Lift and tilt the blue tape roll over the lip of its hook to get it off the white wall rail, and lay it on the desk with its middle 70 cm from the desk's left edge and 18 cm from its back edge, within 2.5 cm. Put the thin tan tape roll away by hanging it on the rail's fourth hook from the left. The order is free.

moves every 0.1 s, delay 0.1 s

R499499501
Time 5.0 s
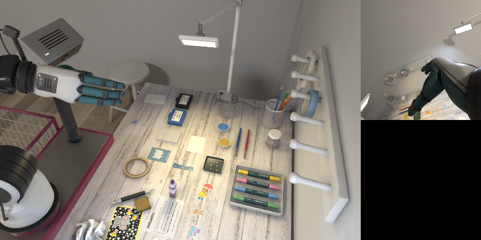C543 R455599385561550561575487435096t515488623i521606624m504606625r487607622e306585369

Rm500498500
Ri498500500m500481499r500489501
Ri496500500m500456485r500458494
Ri495500500m502445462r502437467
Rm502459456r503449447
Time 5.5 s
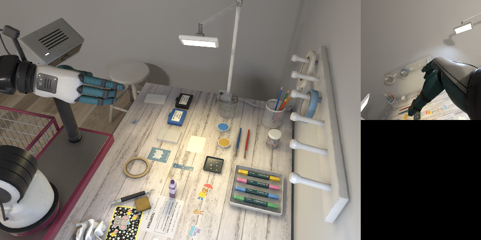C543 R455599385561550561575487435086t515488623i518605624m504572617r487577620e306585369

Ri498500500m502482469r502478457
Rr501496479
Rm500499494r500499493
Rt500501500i500499500m500500495r500500495
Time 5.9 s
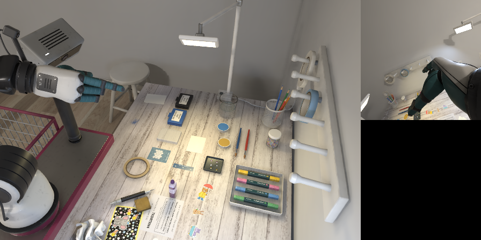C543 R455599385561550561575487435072t515488623i516605624m506543578r490540570e306585369

R506495505502500499500t500512501i500489501
R517489509507500499500t500514501i500488501
R529484513512501499500t500513499i499485495
R539480516515501498500t500511493i500486488
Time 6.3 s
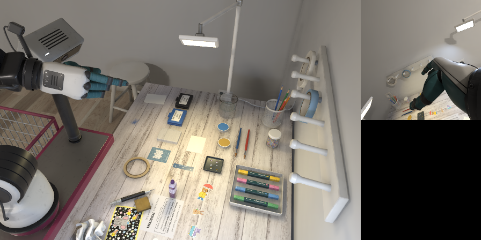C543 R460596387562545564575491435054t515500624i516594625m506543574r490540566e309582368

R545479518517502498500t501513485i501487483
R548481518518503499500t500511485i501490488
R549485517518504499500t501511489i501490494
R550489516519504500500t500506496i500498499
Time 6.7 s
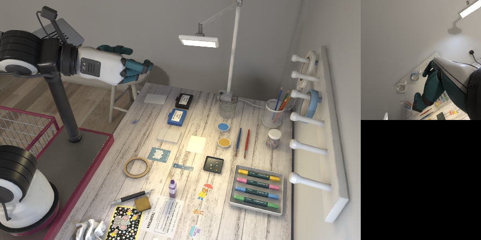C543 R479588394565528571573506432030t516515609i516576608m506543574r490540566e328567364

R551492515519505501500t501507497i501495498m500500499r500500499
R551496514519506502500t500504499i500497500m500500501r501500500
R550500513518507502500m500500501r500500501
R549504512518507503500i500499501r500500501
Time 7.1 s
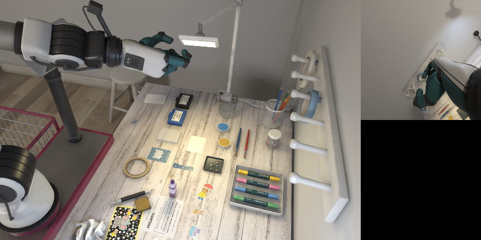C543 R501585400570510571567527431019t516523606i517570607m506543574r490540566e352555361

R546509511517507504500t500498500i500498500
R545513511516508505500t501504499i501493498m500500498r500500498
R545516511516509506500t501500500i500499500m500500499r500500499
R544519510516509507500t501501500i500502500
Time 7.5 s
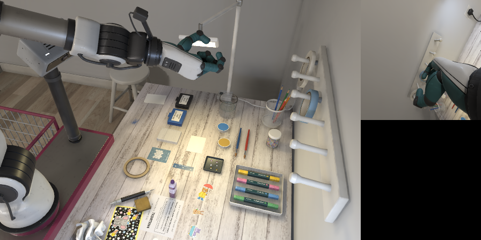C543 R522590404577499564557548433016t517524606i517566607m506543574r490540566e376550364

R541523510515509508500t500499501m500500501r500500501
R539526509514509508500
R537530510514510509500
R534531510514510509500
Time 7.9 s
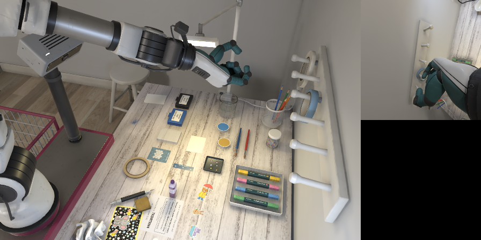C543 R540600407585495552541568439018t517524607i517570607m506543574r490540566e398551369

R530534511513510510500
R525536511512510511500
R520537512512510511500
R518539512511509512500
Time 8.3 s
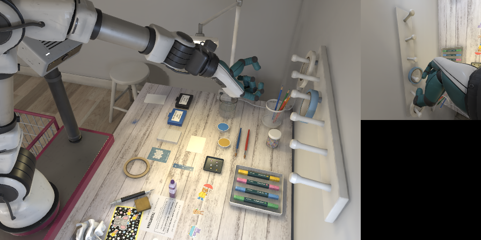C543 R553615411592500539521583449018t517524607i517570607m506543574r490540566e417555372

R518542512511509512500
R519543511511510513500
R520542511510510513500
R521541509509509513500
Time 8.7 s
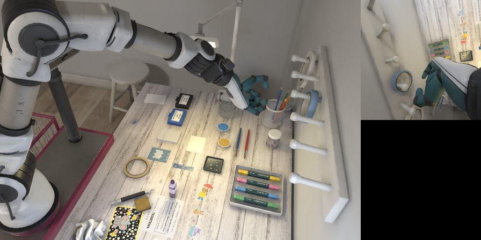C543 R561634415596512526498593462018t517524607i517570607m506543574r490540566e433561375

R519536508508507511500
R514527506506505508500
R507514504503503504500
R503505501501501502500
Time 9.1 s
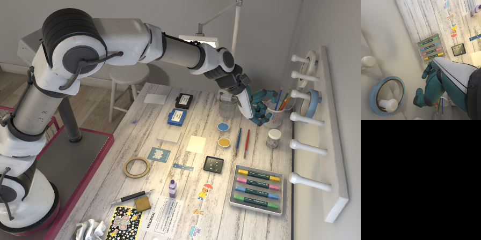C543 R569649418595524519482594473018t517524607i517570607m506543574r490540566e448571376

hold
R499498500
hold
hold
hold
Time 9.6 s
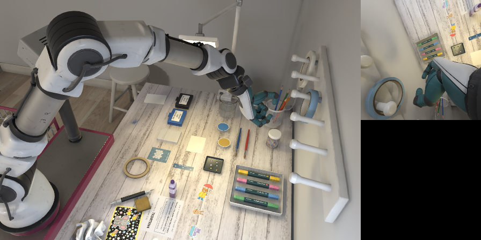C543 R569650418595525518481594473018t517524607i517570607m506543574r490540566e450572376

R498497500
R498496500
hold
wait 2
R510501494
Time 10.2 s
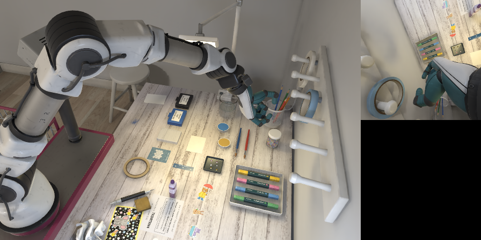C543 R569649418595525518481594473018t517524607i517570607m506543574r490540566e449572376

R521503488500500499500
R526503485
R525501488
R524501490
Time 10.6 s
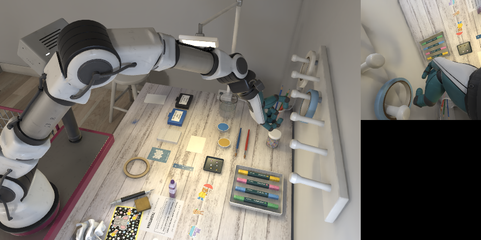C543 R578650413595524518481594473018t517524607i517570607m506543574r490540566e454575374

R523501492500500499500
R521500493
R518500494
R510499497
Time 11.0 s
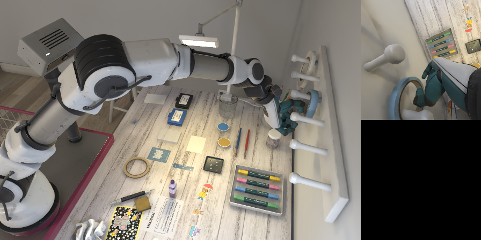C543 R587651410595524518482595473018t517524607i517570607m506543574r490540566e461582372

hold
hold
R499499501
hold
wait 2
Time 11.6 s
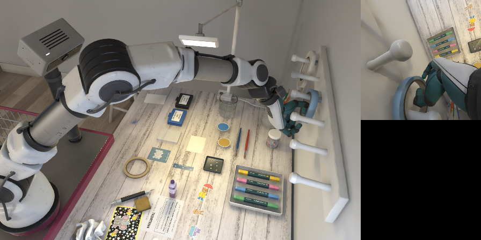C543 R589651409595524518482595473018t517524607i517570607m506543574r490540566e463584371

R499499501
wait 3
Rt500505500i500496501
hold
Ri500495500
Ri501494500
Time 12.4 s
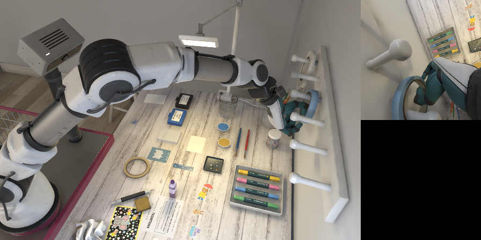C543 R589652409595524518482595473012t517528607i517567608m506543574r490540566e463584371

Rt501501500
Rt500497500i501495500
Ri501494500
hold
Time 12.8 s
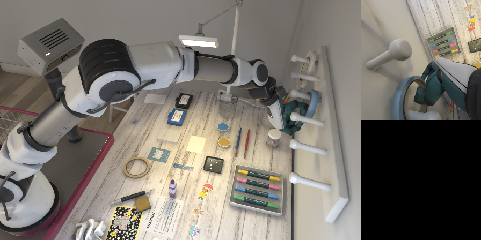C543 R589652409595524518482595473009t518528607i518561608m506543574r490540566e463584371

hold
Rt500505499i500497498m500500499r500500499
Rt501510496i501493495m500500497r500500497
Rt501515494i502489493
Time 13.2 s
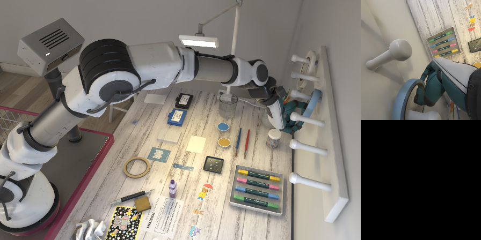C543 R589652409595524518482595473006t517529606i519556607m506543573r490540566e463584371

Rt501514494i502488493m500500497r500500497
Rt501512496i502487493m500500497r500500497
R498495501t501512495i502486492m500500497
R495489501500500501500t500510495i501488492m500500497r500500497
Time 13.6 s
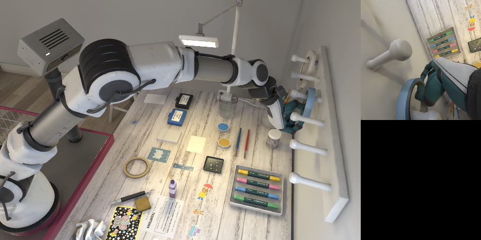C543 R589651409595524518482595473001t518534606i520555608m506543569r490540562e463584371

R486486504500500502500t500505497i501491494m500500497r500501497
R473488508501500505500t500503498i501492495m500500497
R461486514502500506500t500504497i502491494m500500497r500501497
R456488514502500508500t500506497i501490493r500501498
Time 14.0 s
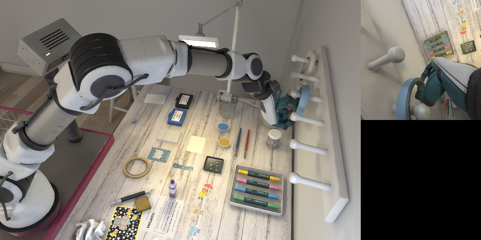C543 R584649411595527519479594474000t518534606i519555608m506543566r490541559e460580370

R456495511503502509500t500507496i502488492m500501498
R458499507506504509500t501508495i502487491r500501499
R468506500509508508500t501510494i503486490m500501499r500501499
R480512493511512507500i503485490e493495496
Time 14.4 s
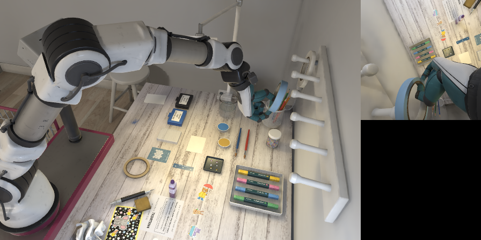C543 R566647415592536518468592480001t518534606i519555608m506544563r490542556e450572368

R488516489513514506500
R492517487513515505500t500509495i503487491
R492518486513515505500t499504498i501491494m500501499
R492518486513515505500t499502498i502492495e506505482
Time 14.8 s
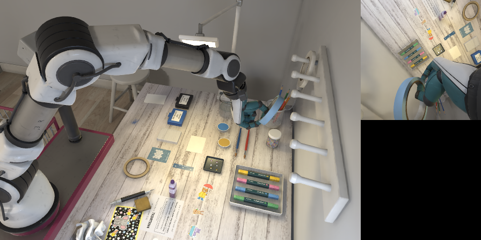C543 R560654410591542506458590506001t518534606i519555608m506545563r490543556e448570366

R492517486513514505500e508507475
R492518486513515505500e507507476
R492517487513515504500e507507478
R493517487512514504500e506507478
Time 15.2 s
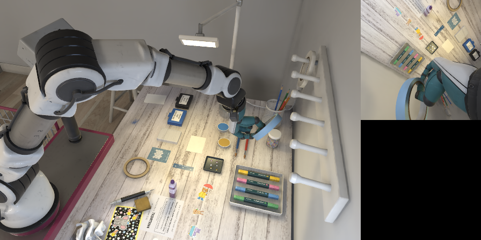C543 R557663404587548495456584533002t518534606i520555608m506546562r490543556e451572358

R493517486513514505500e506509476
R493517487513514505500e507510474
R493517486513514505500e506510475
R493517486512514505500e504509478
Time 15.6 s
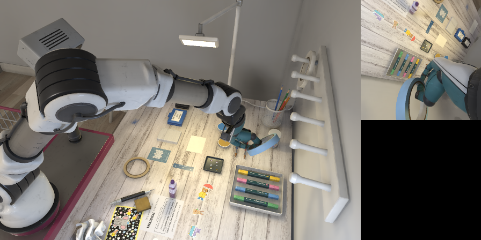C543 R554670398583555487459574553002t518534606i520555608m506546562r490543556e453575348

R493517486513515504500e504510477
R493516487513515504500t499503499i501491494e503510477
R493517486512514505500e504512475
R493517486512514505500t499504498i501490493e503512477
